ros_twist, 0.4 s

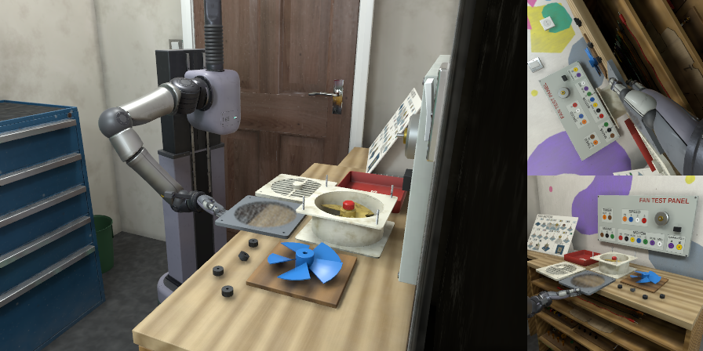R 421 -282 54, 62 23 75, 77 -2 -64, 40, tips 57 74 73, 29 123 78, 4 130 85, -19 124 78. Base. Camera 1207 -969 463, -65 69 -33, 73 69 0

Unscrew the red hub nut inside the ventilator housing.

twist: {linear: {x: -0.113, y: -0.026, z: 0.000}, angular: {x: 0.00, y: 0.00, z: 0.00}}
gripper: {position: 0.040}
thumb: {thumb_x: 0.000, thumb_y: 0.000, thumb_z: 0.000}
index: {index_x: 0.000, index_y: 0.000, index_z: 0.000}
middle: {middle_x: 0.000, middle_y: 0.000, middle_z: 0.000}
ring: {ring_x: 0.000, ring_y: 0.000, ring_z: 0.000}
cmd_vel: {linear: {x: 0.000, y: 0.000}, angular: {z: 0.000}}
